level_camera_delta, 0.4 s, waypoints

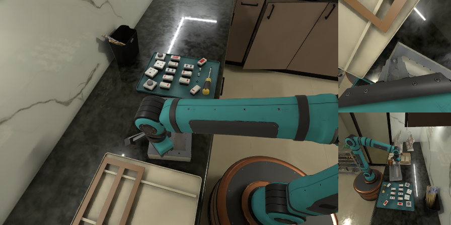R -52 626 269, 0 100 0, -58 0 81, 18. Base. Camera 692, -2 82 57, 100 3 0

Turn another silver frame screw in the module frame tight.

R500497500500378500500 B500499501
